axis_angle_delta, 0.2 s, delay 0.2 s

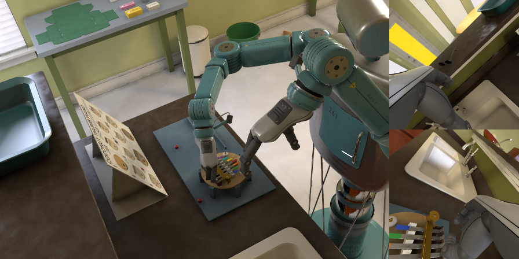R 553 -103 115, 1 1 -100, 45 89 1, 13, tips 17 27 106, 17 67 108, 6 43 74. L 564 240 525, 0 0 -100, -100 0 0, 96, tips 15 12 123, 21 -106 124, 4 -106 125. Base. Camera 876 701 1137, -25 -69 -68, -89 44 -13

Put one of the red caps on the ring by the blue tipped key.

right position: 6.0 -0.5 -5.1; rotation: -0.08 0.05 1.00 7.9; gripper: 1.3; thumb: 0.0 0.0 -0.1; index: 0.0 0.0 -0.1; middle: 0.0 0.0 0.0
left position: 0.0 0.0 0.0; rotation: -0.83 0.53 -0.19 0.1
base: 0.0 0.0 0.0
